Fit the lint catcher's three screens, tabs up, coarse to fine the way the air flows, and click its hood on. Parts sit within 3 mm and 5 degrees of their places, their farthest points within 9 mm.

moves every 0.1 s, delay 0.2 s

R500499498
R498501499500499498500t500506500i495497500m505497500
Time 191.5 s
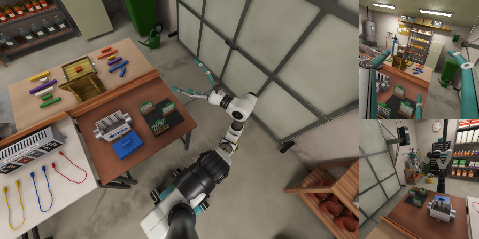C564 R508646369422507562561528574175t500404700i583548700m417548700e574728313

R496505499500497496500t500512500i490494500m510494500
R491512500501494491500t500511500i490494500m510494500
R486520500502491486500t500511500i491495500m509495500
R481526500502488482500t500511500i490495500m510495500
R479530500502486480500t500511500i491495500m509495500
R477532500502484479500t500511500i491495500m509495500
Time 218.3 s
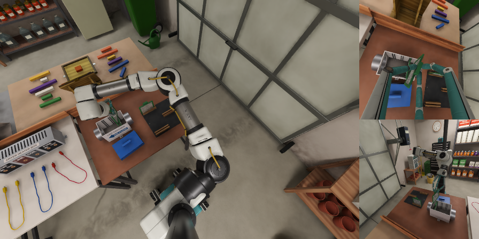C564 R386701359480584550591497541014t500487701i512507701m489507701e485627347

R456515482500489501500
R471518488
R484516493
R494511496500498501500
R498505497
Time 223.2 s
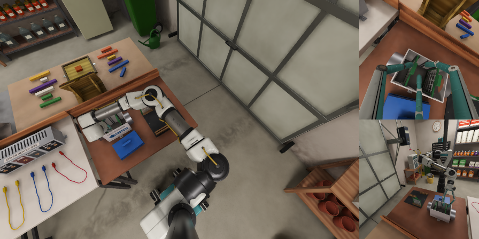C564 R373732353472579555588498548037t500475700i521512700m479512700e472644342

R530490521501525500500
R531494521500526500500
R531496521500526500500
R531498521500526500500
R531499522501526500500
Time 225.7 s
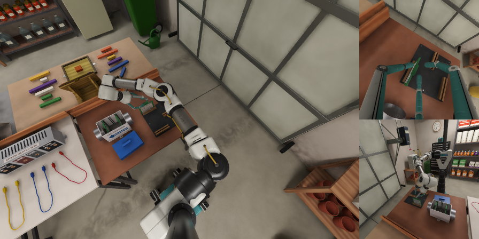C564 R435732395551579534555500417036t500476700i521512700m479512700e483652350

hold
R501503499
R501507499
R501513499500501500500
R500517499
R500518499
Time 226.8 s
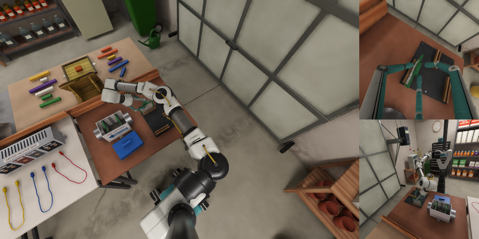C564 R436740395552579534554500416036t500476700i521512700m479512700e481657349

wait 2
Rt500502501i498498501m503499501
hold
Rt500502501i497499501m503499501
Rt500503501i497499501m503498501
Rt500504500i497498500m503498500
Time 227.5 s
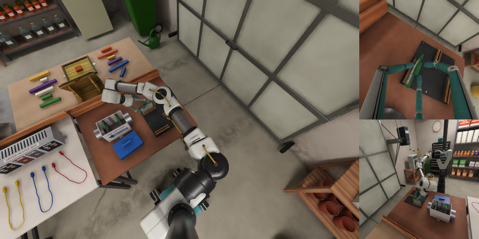C564 R436741395552579534554500416032t500478701i519511701m481511701e481657349

Rt500505500i496497500m504497500
Rt500505499i496497499m504497499
Rt500505499i496498499m504497499
Rt500505499i495498499m504497499
Ri496498500m504498500
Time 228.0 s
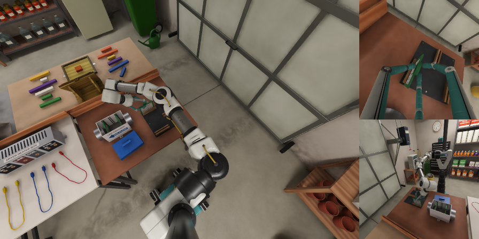C564 R436741395552579533554500416018t500485701i514508700m487508700e481657349

Rt500504500
Rt500505500i497497500m504497500
Rt500505499i496496499m505496499
Rt500508498i495495498m506495498
Ri495494498m505494498
R501493499
R500483499
R500466498500498500500
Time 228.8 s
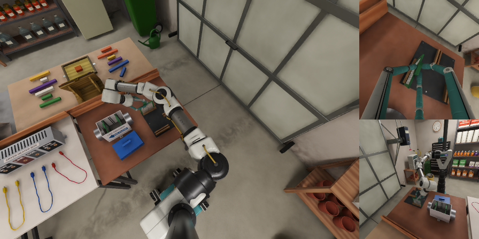C564 R436741395552579534554500416014t500487701i512507701m489507701e481657349

R499451496500495500500
R497444494499489500500
R493444491499482500500
R490449488499477500500e517464505
R486454485499475500500e514465502
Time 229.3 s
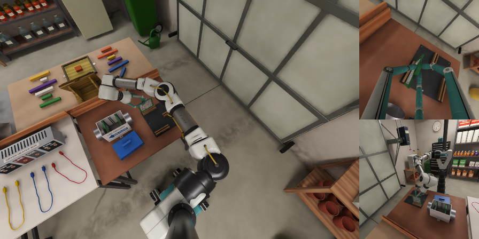C564 R434724394548579538563500422014t500487701i511507701m489507701e486646351

R482460483498474499500
R478465480498474499500
R475470478498474500500
R472474477498474500500
R470478476499474500500
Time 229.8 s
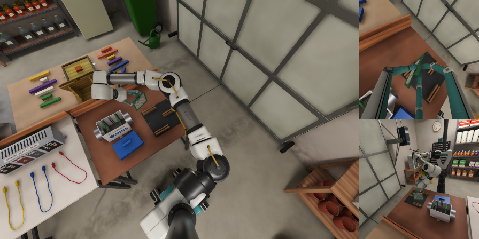C564 R426708389532580551586498449014t500487701i511507701m489507701e491633351

R468482475499474500500
R467486474499473500500
R467489474498473500500
R466492474498473500500
R466494474498473501500
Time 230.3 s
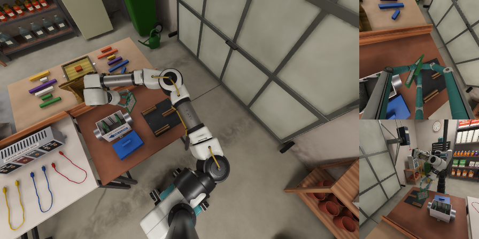C564 R414702381514581557598497479014t500487701i511507701m489507701e491628350

R465497474499473501500
R465497474499473501500
R465498474499473500500
R466499475498474500500
R465501475498474500500
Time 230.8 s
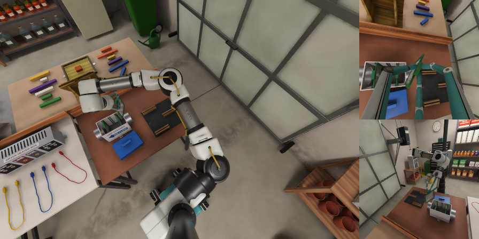C564 R398700372492582556599498517014t500487701i511507701m489507701e490628349

R465504475498475500500
R466510476499478500500
R470516478499483501500
R478517484500489501500
R487515490500494501500
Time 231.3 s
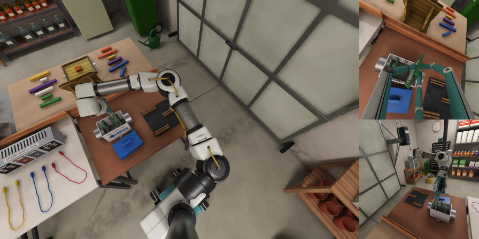C564 R382704361474584548586498550014t500487701i511507701m489507701e486631349

R494510495
hold
hold
hold
hold
